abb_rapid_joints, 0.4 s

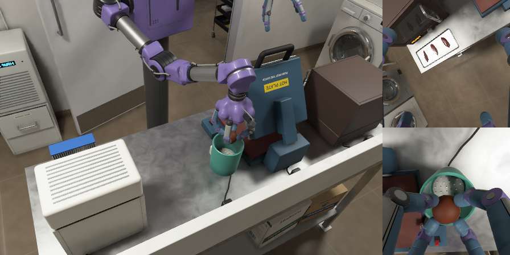R joints 62 -10 57 61 -154 -138, 760 -150 1073, 7 1 -100, -86 -50 -7, 42, tips 0 -30 178, 31 0 177, 0 31 177, -31 0 177. L joints 17 125 130 -96 80 -74, 467 414 1262, 41 15 -90, 5 -99 -14, 195, tips 0 110 179, 110 0 179, 0 -110 179, -110 0 179. Camera 1226 -759 1881, -52 45 -72, 61 79 6
T_ROB_R: MoveAbsJ [62.0,-9.8,57.0,60.5,-154.2,-138.2], vmax, fine, tool0;
T_ROB_R: g_MoveTo 41.8;
T_ROB_R: Set_thumb [0.0,-30.2,177.8];
T_ROB_R: Set_index [30.9,-0.1,177.5];
T_ROB_R: Set_middle [-0.1,31.2,177.2];
T_ROB_R: Set_ring [-30.6,0.2,177.5];
T_ROB_L: MoveAbsJ [17.4,125.3,130.1,-96.3,80.1,-73.8], vmax, fine, tool0;
T_ROB_L: g_MoveTo 195.4;
T_ROB_L: Set_thumb [0.0,109.8,178.8];
T_ROB_L: Set_index [109.9,0.0,178.8];
T_ROB_L: Set_middle [0.0,-109.9,178.8];
T_ROB_L: Set_ring [-109.9,0.0,178.8];

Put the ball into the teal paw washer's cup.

T_ROB_R: MoveAbsJ [59.1,-9.8,57.6,54.8,-148.0,-143.7], vmax, fine, tool0;
T_ROB_R: g_MoveTo 27.0;
T_ROB_R: Set_thumb [0.0,-19.8,173.0];
T_ROB_R: Set_index [16.9,-1.6,171.4];
T_ROB_R: Set_middle [-0.2,17.1,170.5];
T_ROB_R: Set_ring [-16.4,-0.5,170.8];
